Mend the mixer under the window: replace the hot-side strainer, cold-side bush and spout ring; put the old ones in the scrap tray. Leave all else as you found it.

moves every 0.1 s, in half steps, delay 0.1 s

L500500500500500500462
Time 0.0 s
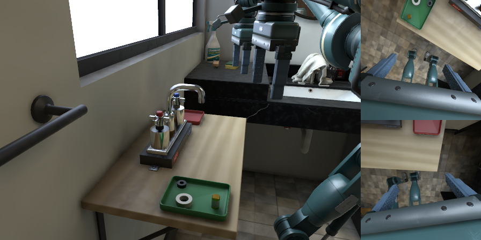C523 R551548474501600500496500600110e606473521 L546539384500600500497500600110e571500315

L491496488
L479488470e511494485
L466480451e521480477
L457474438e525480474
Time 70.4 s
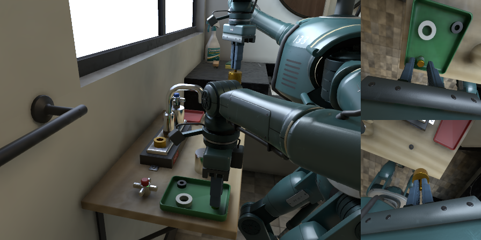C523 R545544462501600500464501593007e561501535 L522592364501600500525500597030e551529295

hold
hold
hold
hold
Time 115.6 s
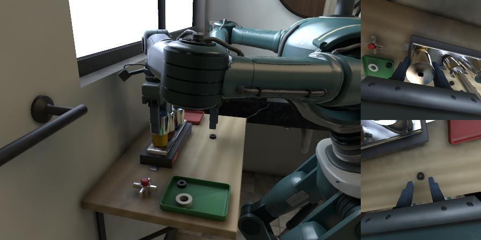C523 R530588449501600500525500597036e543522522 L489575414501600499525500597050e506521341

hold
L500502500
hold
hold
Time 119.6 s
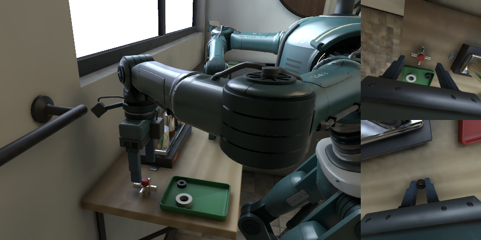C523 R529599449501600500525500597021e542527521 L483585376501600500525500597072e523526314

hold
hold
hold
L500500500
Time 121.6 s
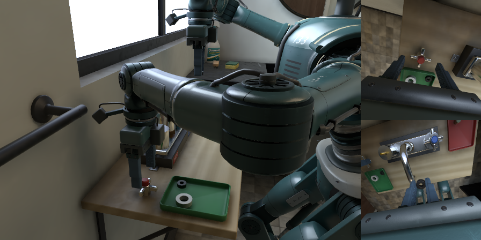C523 R513543434502600500525499597021e540500505 L483587376501600499525500597072e524527314

R420500432
R423510434
R426524437
R441550450
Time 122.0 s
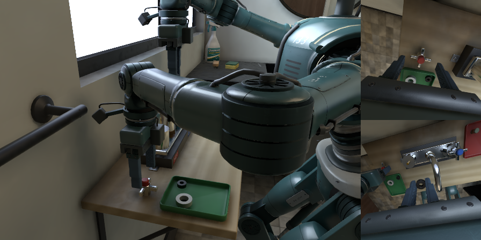C523 R498543422502600500525500597021e535501485 L483587376501600499525500597072e524527314

R459570466
R478564485
R490546494
R498524500
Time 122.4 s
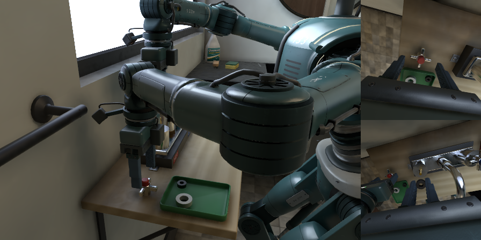C523 R489556414501600500525500597021e533508474 L483587376501600500525500597072e524527314

R500508500
hold
hold
R500520500
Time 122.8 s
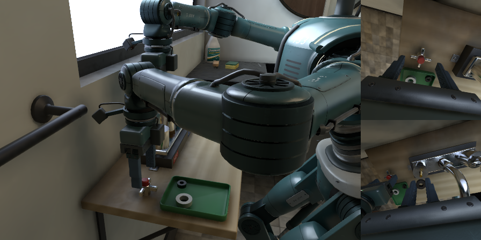C523 R488558414501600500525500597021e532510474 L483587376501600500525500597072e524527314

R500538500
R500542500e497512505
R498536500
R498528500
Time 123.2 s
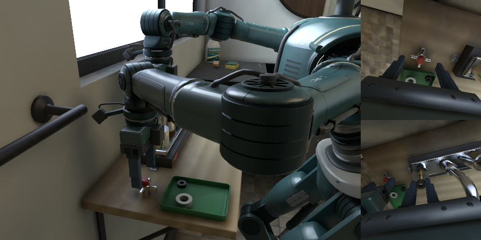C523 R489565414501600500525500597021e532512475 L483587376501600500525500597072e524527314

R500522500
R500516500
R500514500
R500510500
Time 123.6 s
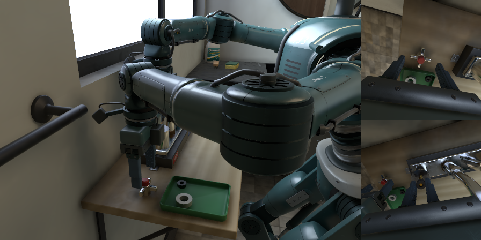C523 R488569414501600500525500597021e531514475 L483587376501600500525500597072e524527314

hold
hold
hold
R500516500
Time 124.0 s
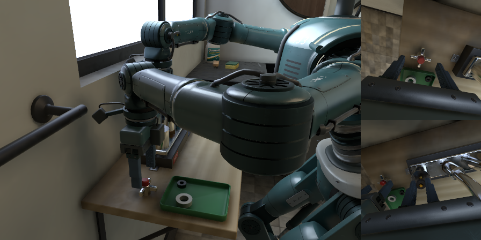C523 R489570414501600500525500597021e531515475 L483587376501600500525500597072e524527314

R500532500
R500536500
R500528500
R500520500
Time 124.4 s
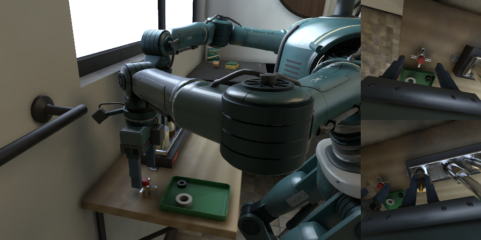C523 R489575414501600500525500597021e531517476 L483587376501600500525500597072e524527314

hold
hold
hold
R500512500 L496516501
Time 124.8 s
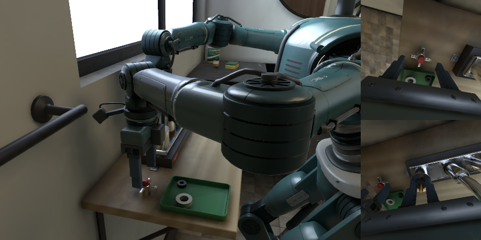C523 R489575414500600500525500597021e531517475 L484587376501600500525500597072e524527314

R500504500500500498513 L496532501
R500502500 L498540499
R500498502 L500540498
R500478502 L500532500
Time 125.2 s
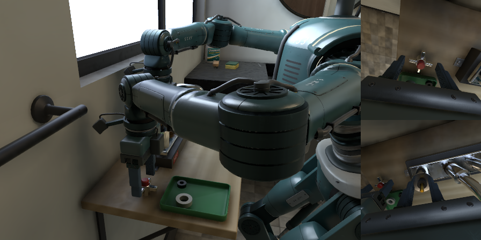C523 R488575413501600500525500597034e531517475 L483594376501600500525500597072e523529314

R500450500 L500524500500500500474
R502418500 L500512500
R503400503
R504394516
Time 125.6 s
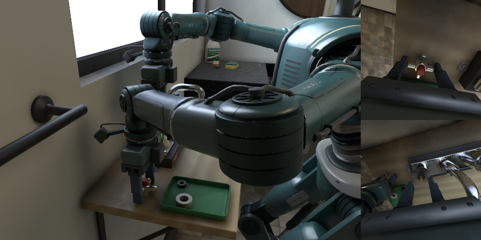C523 R489565414501600500525500597034e532512475 L483598376501600500525500597063e523531314

R507398531500500500538
R514414558
R521438581
R525466599
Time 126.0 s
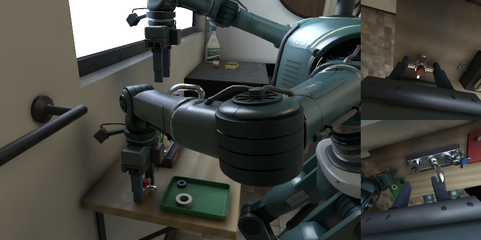C523 R491542423501600499525500597053e534502480 L483598376501600500525500597057e523531314

R525488605
R525512605
R523536599e528516600
R518564576
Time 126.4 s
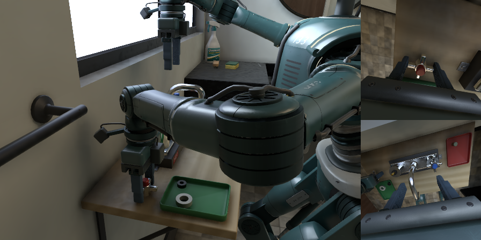C523 R497541445501600499525501597072e539501502 L483598376501600500525500597057e523531314

R511580549
R506572525502500500500
R502552510
R500526500
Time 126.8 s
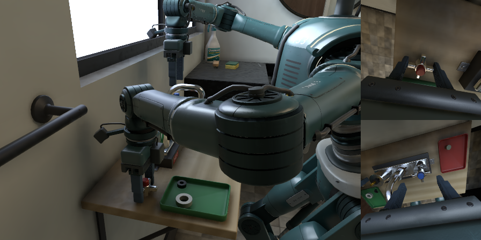C523 R499556455501600500525500597072e542508516 L483598376501600500525500597057e523531314

R500508500
hold
R500500500
L500496500
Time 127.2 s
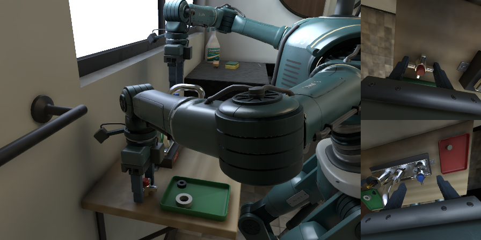C523 R499558455501600500525500597072e542509516 L483598376501600500525500597057e523531314

L500476500
L500450500
Re500500500 L501422506e498470500
L503404514e494464508
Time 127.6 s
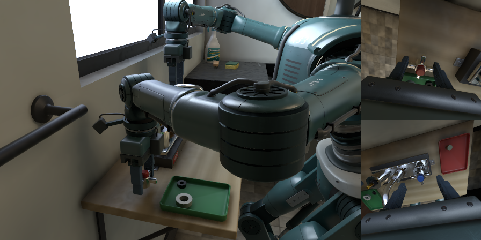C523 R499558455501600500525500597072e542509516 L483593376501600500525500597057e523530314

L505400532e484466518
L508408552e473466533
L511422571
L512436586
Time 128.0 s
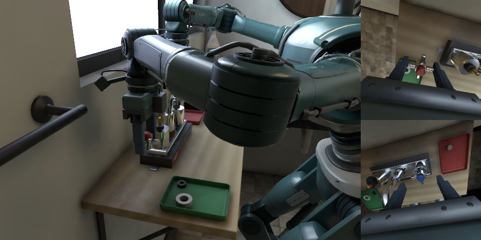C523 R499558455501600500525500597072e542509516 L484572383501600500525500597057e520522318

L514448595
L515462597
L513482589
L512500575e473488562
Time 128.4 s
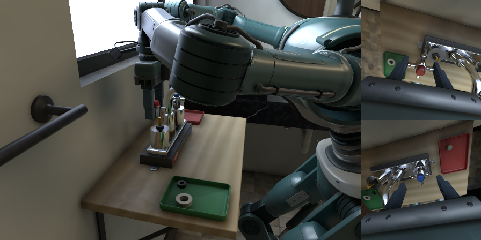C523 R499558455501600500525500597072e542509516 L488560405501600499525501597057e511516333

L507522548e485498534
L501534520
L499524504
L500508500
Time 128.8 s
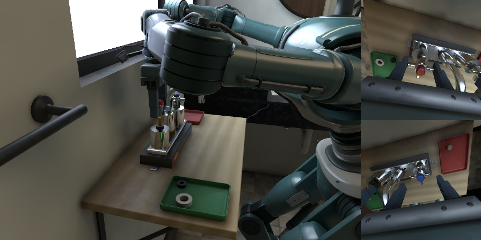C523 R499558455501600500525500597072e542509516 L489564414501600499525501597057e507516342

hold
hold
L500504500
L500508500
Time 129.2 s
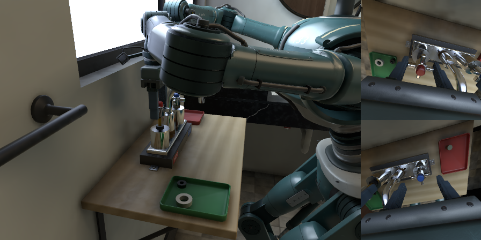C523 R499558455501600500525500597072e542509516 L489565414501600499525500597057e507516341

L500512500
L500514500
L500510500
hold
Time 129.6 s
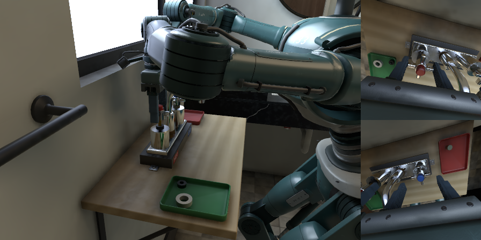C523 R499558455501600500525500597072e542509516 L489568414501600499525500597057e507517341

hold
L500514500
L500528500
L500530498
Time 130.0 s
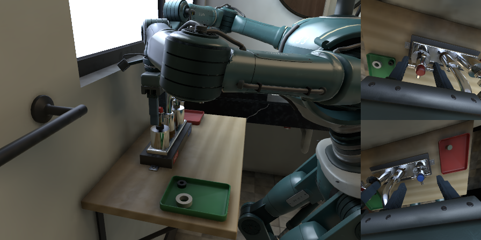C523 R499558455501600500525500597072e542509516 L489570414501600499525500597057e507518341

L500526500
L500534500
L500542498
L501542498
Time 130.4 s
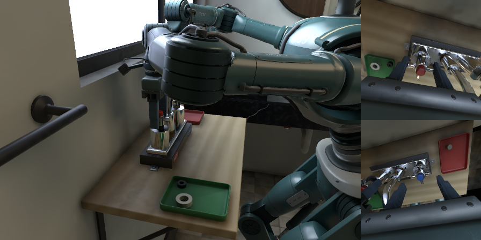C523 R500558455501600500525500597072e542509516 L489572414500600500525500597057e506519341

L501540498
hold
hold
hold
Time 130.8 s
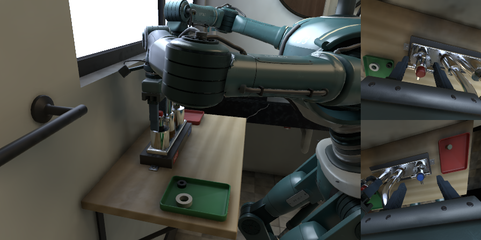C523 R500558455501600500525500597072e542509516 L489573414500600500525500597057e507520341

L501522498
L501512498
L502504500
L502496500
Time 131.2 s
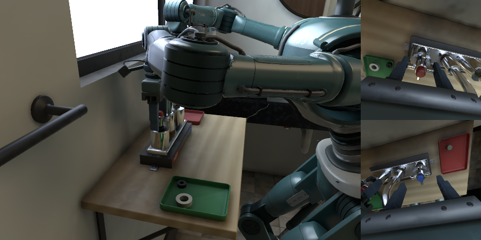C523 R499558455501600500525500597072e542510516 L489573414500600500525500597057e507520341

hold
hold
hold
R500520498
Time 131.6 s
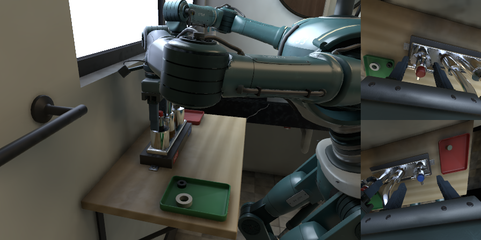C523 R499558455501600500525500597072e542509516 L489573414501600500525500597057e506520341

R500540498
R502550500
R500550502
R500542500
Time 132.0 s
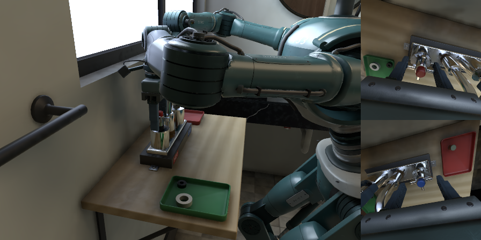C523 R499566455501600500525500597072e541513516 L489573414501600500525500597057e507520341

R502530500
R500514500
R500504500
hold
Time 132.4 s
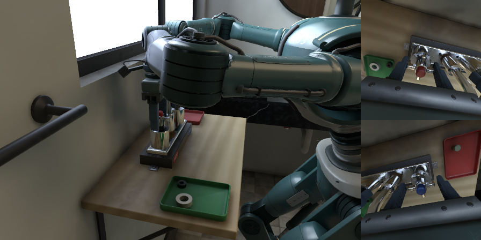C523 R499571455501600500525500597072e541516517 L489573414501600500525500597057e507520341

R502500500500500500474
hold
hold
hold
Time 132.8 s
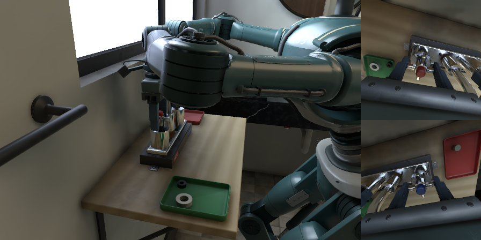C523 R499572455501600500525500597057e541516517 L489573414501600500525500597057e507520341

hold
L500498500
L500500500500500498513
hold
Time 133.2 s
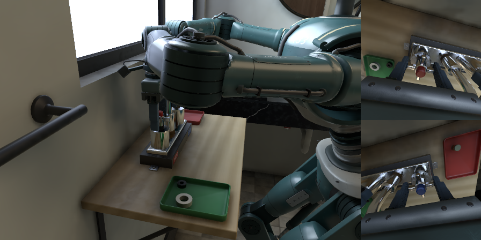C523 R499572455501600500525500597057e541516517 L489573414501600500525500597057e506520341

hold
hold
L502498500
L502480500
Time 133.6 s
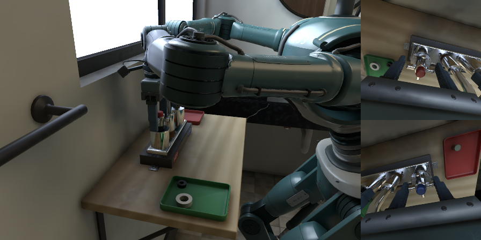C523 R499572455501600500525500597057e541516517 L489573414502600499525500597070e506520341

L500456500
L500430500
L504412499500500500466
L514408497e509454502
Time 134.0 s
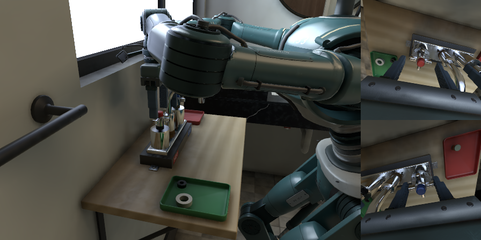C523 R499572455501600500525500597057e541516517 L489564414502600499525500597070e507516342

L523414495e511454502
L523434495
L518458496
L510480498
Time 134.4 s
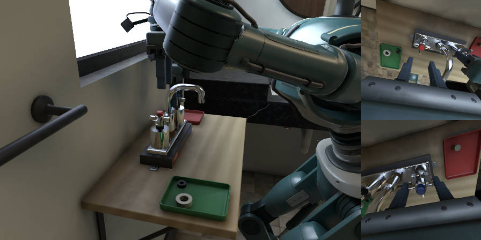C523 R499572455501600500525500597057e541516517 L493546413501600500525500597037e509508342

L502494500
hold
hold
R500476500
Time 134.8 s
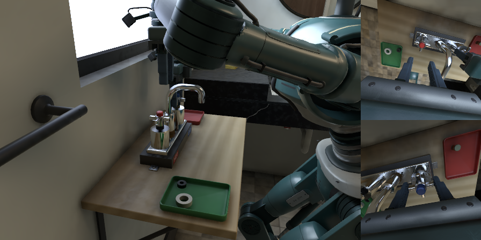C523 R499572455501600500525500597057e541516517 L494543413502600499525500597036e509506342

R500450500
R502420501
R511414502
R534432504e520460514
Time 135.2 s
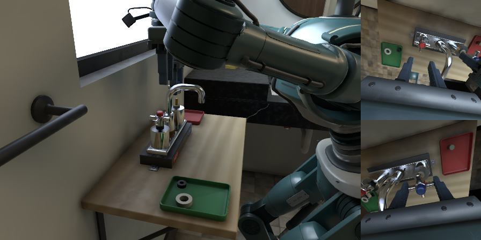C523 R500559455501600500525500597057e542512517 L494543413502600499525500597036e509506342

R560464511 L501500504
R584494515 L504498524
R599512518 L506498550
R605520518 L510498578
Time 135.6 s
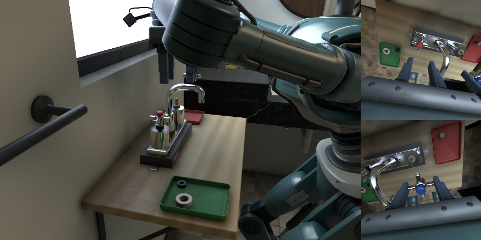C523 R511553457501600500525500597057e547506522 L494543414502600499525500597036e509506343

R605522518 L513498598
R601522517e539498542 L513502606
R594520517 L513510606
R575514513 L513530600e499500591
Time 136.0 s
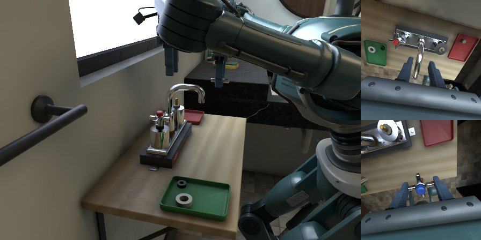C523 R536557461500600500525500597057e555507532 L497543437502600499525501597036e505504362

R549510507 L512552587
R523506503 L507572564
R506502501 L503584538
L500572516
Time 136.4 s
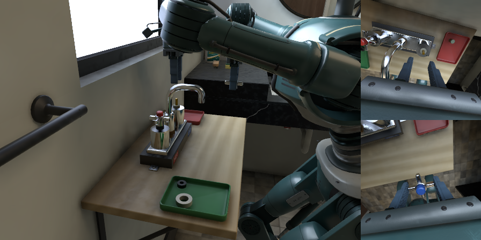C523 R545559462501600500525500597057e559507536 L500555454502600499525501597036e505507379

L501550506
L500526500
hold
L500500500
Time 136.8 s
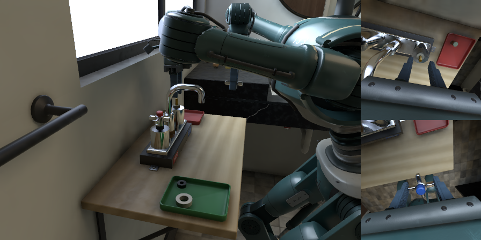C523 R545559462501600500525500597057e559507536 L500565455502600499525500597036e504513380

hold
hold
hold
L500514498
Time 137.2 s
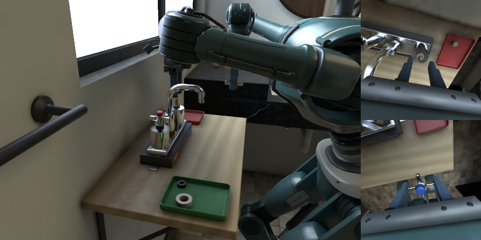C523 R545559462501600500525500597057e559507536 L500565455502600499525500597036e504513380

L500530498
L500538498
L500536500
L500530500
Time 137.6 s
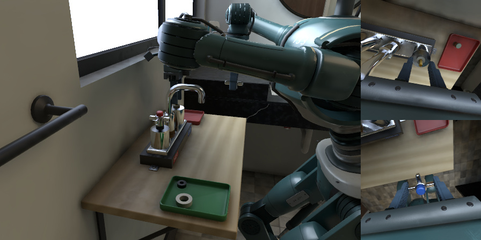C523 R545559462501600500525500597057e559507536 L500571455502600499525500597036e503515380

L500522500
L500512500
hold
hold
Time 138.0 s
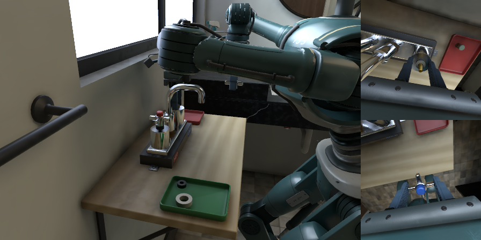C523 R545559462501600500525500597057e559507536 L500575455502600499525500597036e503518380

L500500500500500500476
hold
hold
hold
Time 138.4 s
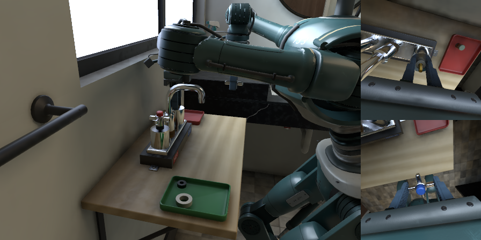C523 R545559462501600500525500597057e559507536 L500575455502600499525500597024e503518380

hold
hold
hold
hold
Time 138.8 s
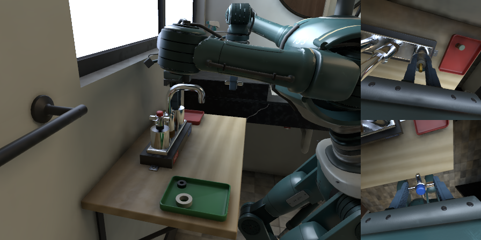C523 R545559462501600500525500597057e559507536 L500575455502600499525500597021e503518380

L500482500
L500462500
L500452500
L502450500
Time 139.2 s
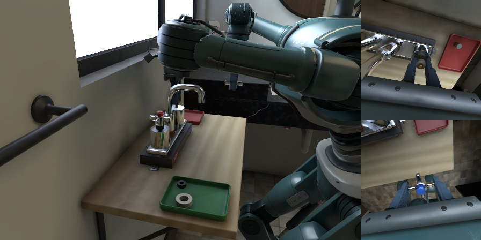C523 R545559462501600500525500597057e559507536 L500570455502600500525500597021e503516380

L502442500
L501436506
L502454524
L505482546
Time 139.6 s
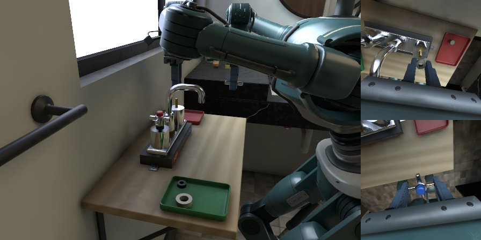C523 R545559462501600500525500597057e559507536 L500557456502600500525500597021e504510381

L505516567
L507542581
L507558583500502500500
L508564576
